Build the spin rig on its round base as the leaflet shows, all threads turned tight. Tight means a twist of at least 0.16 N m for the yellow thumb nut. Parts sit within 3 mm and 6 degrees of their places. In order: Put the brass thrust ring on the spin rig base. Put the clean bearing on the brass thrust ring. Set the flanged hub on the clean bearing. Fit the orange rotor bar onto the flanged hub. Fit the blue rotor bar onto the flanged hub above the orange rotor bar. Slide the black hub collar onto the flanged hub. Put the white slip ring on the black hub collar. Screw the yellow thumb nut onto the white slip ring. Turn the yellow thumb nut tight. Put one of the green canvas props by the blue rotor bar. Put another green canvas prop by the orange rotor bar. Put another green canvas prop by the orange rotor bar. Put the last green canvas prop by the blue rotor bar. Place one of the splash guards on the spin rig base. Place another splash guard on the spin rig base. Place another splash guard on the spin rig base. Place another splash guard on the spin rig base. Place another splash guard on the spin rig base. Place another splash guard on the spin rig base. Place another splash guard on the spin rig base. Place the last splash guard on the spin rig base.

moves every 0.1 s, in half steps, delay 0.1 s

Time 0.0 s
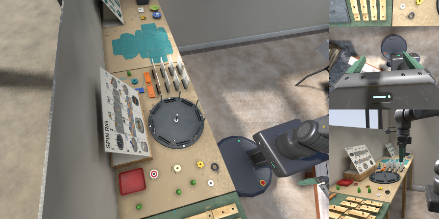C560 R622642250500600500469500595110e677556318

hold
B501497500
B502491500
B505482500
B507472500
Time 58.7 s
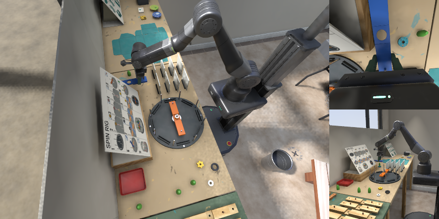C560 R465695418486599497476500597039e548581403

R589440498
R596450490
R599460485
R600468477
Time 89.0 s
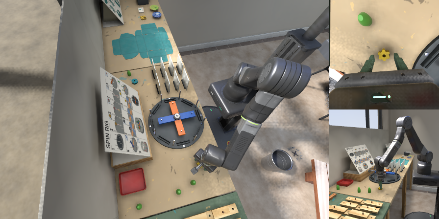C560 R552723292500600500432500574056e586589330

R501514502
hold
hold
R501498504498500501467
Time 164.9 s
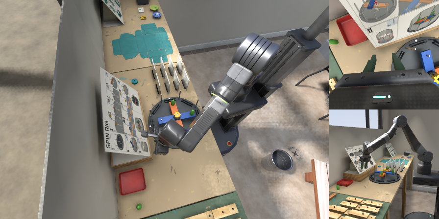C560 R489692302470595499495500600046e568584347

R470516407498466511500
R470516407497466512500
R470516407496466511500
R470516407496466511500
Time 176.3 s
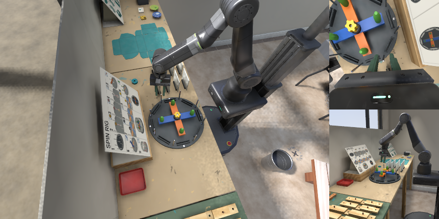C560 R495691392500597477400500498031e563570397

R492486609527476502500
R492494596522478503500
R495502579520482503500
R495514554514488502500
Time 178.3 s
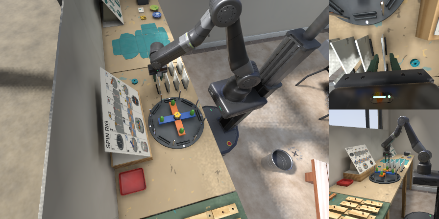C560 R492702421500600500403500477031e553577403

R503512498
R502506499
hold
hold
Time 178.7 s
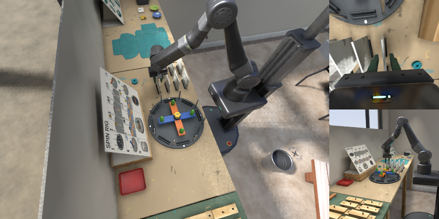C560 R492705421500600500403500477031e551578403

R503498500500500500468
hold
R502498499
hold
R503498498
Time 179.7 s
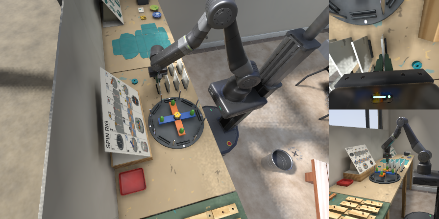C560 R492705421500600500403500477004e552577403

R503432498
R502416493
R499406478
R497404462
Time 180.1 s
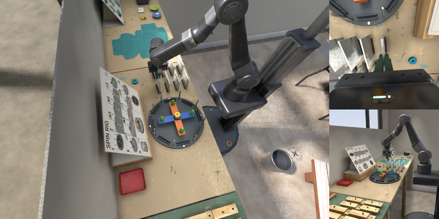C560 R492689419500600500403500477004e563570402

R496420438
R494440419
R490464404
R490482397
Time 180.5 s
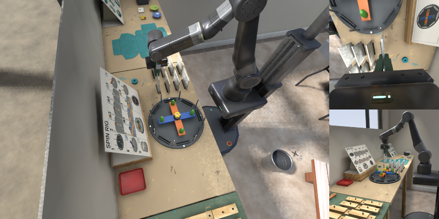C560 R491673405500600500403500477004e569567395

R489490396
R490490397
R492492396
R492492396
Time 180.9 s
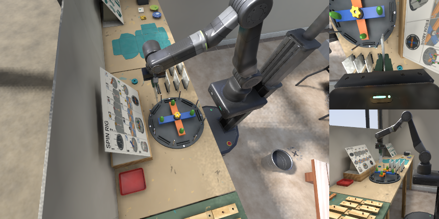C560 R488671381500600501403501477004e569568386

R490496397
R492500400
R492506413
R494514429
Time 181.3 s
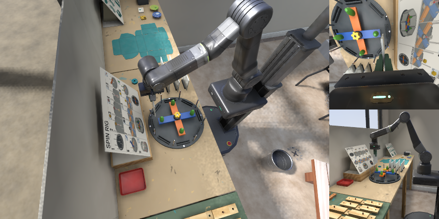C560 R486671358500600501403501477004e566572377

R496518455
R499520476
R501512492
hold
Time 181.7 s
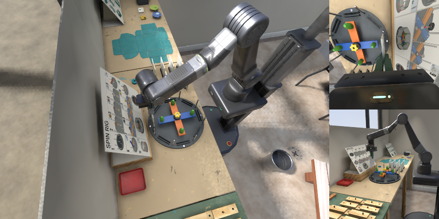C560 R485675349500600500403501477004e564574373

R501498502
hold
hold
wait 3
R502502503
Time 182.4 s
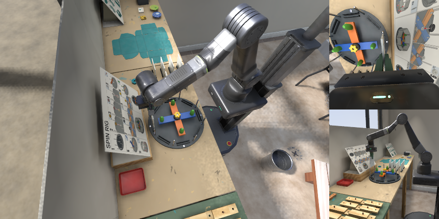C560 R485675349500600500403500477004e564574373

R501506504
R502514503
R501522502
R501534502
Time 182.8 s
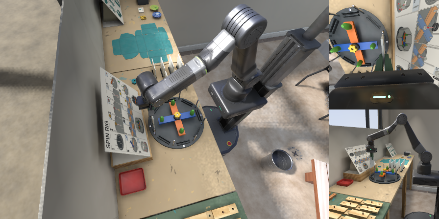C560 R485679350500600500403500477004e562575372

R501546502
R503556500
R503560500
R503556500
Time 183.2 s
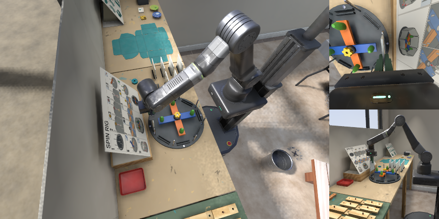C560 R485691350500600500403501477004e558579370

R501546502
R501530502
R501518502
R504516502
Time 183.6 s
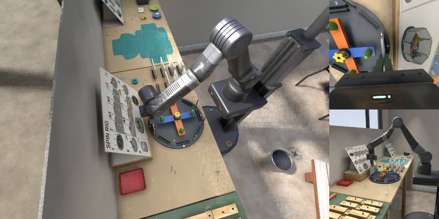C560 R485699350500600500403500477004e554582368

R504516502
R501514502
R501508502
R501502502
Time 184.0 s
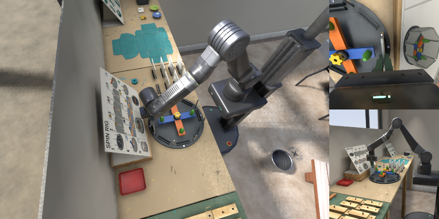C560 R485702350500600500403500477004e553584368

hold
R502500499
hold
R501500502500500500510
R501500502500500500507
hold
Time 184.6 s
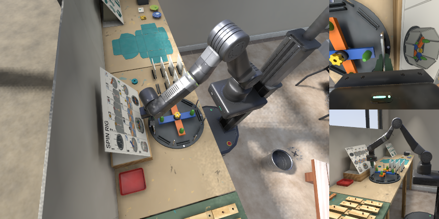C560 R485702350501600500403501477004e553584367

hold
hold
hold
hold
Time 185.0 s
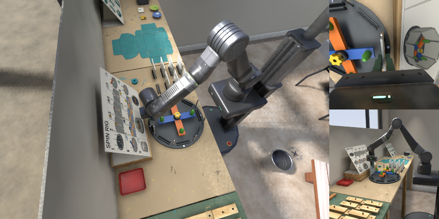C560 R485703350501600500403501477011e553584367

hold
hold
hold
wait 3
R501480502501500502521
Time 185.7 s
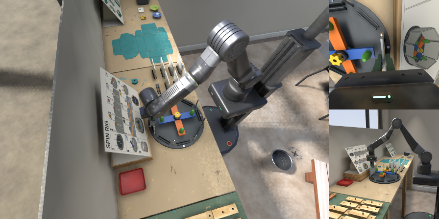C560 R485703350501600500403501477011e553584367

R501460502
R504436505
R506426515
R518438547
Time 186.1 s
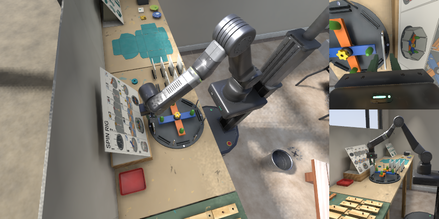C560 R485690351500600501403500477032e559578371

R526462578
R531482594
R531496597
R532502596
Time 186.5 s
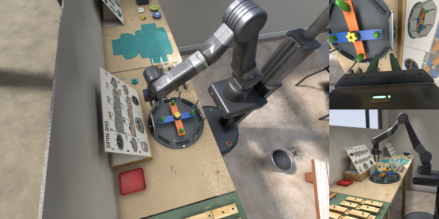C560 R491685370500600500403500477032e565571381

R534504597
R534504597500500500500
R532504596
R534506597
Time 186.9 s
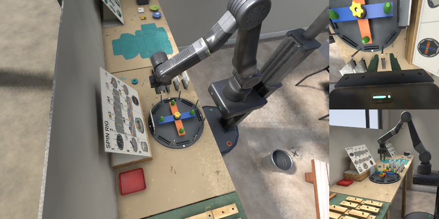C560 R498686392500600500403500477032e569568391

R532506596
R534508595
R532510591
R526510578
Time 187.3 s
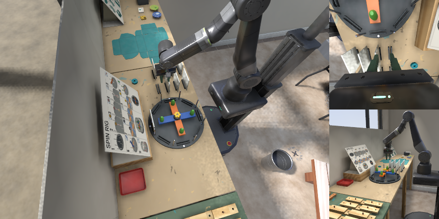C560 R505689413500600500403500477032e571566400

R523512563
R515514544
R510514527
R506508511
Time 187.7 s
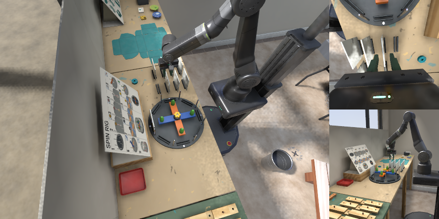C560 R508692424500600500403500476032e569567404

R504502502
hold
hold
hold
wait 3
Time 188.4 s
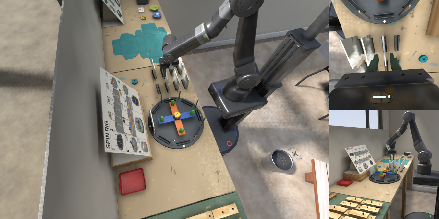C560 R508692424500600500403500477032e569567404

hold
R500514500
R500530500
R500536500
R502534499
R503534500
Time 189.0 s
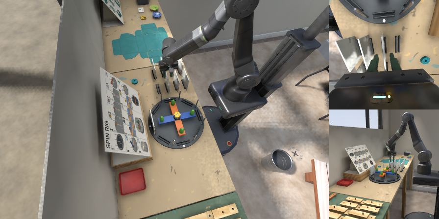C560 R508699425500600500403500477032e564570405

R503530500
R502522499
R502512499
R502506499
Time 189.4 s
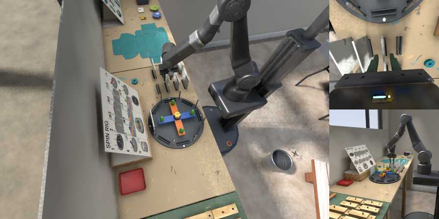C560 R508705425500600500403500477032e560572405

hold
hold
R504498499500500500468
hold
